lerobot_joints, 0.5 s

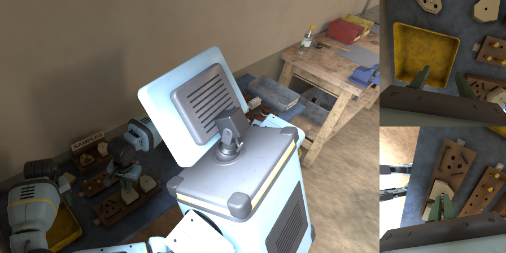R joints 121 -9 -89 80 93 -91 -24, 423 137 98, -1 0 -100, 92 40 -1, 8. L joints 128 56 -100 94 -84 89 -153, 536 347 98, -1 0 -100, -18 -98 0, 62. Torso joints 390. Base. Camera -72 498 973, 40 -61 -68, -79 -61 7
{"right_j1.pos": 121.1, "right_j2.pos": -9.0, "right_j3.pos": -88.7, "right_j4.pos": 80.3, "right_j5.pos": 93.1, "right_j6.pos": -91.0, "right_j7.pos": -24.3, "right_grip.pos": 7, "left_j1.pos": 128.2, "left_j2.pos": 55.9, "left_j3.pos": -99.7, "left_j4.pos": 93.9, "left_j5.pos": -84.2, "left_j6.pos": 88.5, "left_j7.pos": -152.9, "left_grip.pos": 57, "t1.pos": 389.8, "forward.pos": 0.0, "left.pos": 0.0, "turn_left.pos": 0.0}

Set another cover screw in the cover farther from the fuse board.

{"right_j1.pos": 120.9, "right_j2.pos": -8.9, "right_j3.pos": -90.5, "right_j4.pos": 80.2, "right_j5.pos": 93.3, "right_j6.pos": -89.3, "right_j7.pos": -24.6, "right_grip.pos": 0, "left_j1.pos": 128.2, "left_j2.pos": 55.9, "left_j3.pos": -99.7, "left_j4.pos": 93.9, "left_j5.pos": -84.2, "left_j6.pos": 88.6, "left_j7.pos": -152.9, "left_grip.pos": 57, "t1.pos": 389.5, "forward.pos": 0.0, "left.pos": 0.0, "turn_left.pos": 0.0}
